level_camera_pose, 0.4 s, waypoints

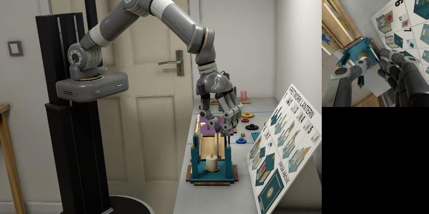R 169 405 1114, 21 97 -10, 73 -22 -65, 16, tips 0 -21 176, 30 19 178, 0 18 178, -30 18 178. Base. Camera 568, -2 28 96, 100 7 0
R542601528521597490573478435016t500500500i500500500m500500500r500500500 B500500500

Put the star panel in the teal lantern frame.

R539599534526594478532470410016
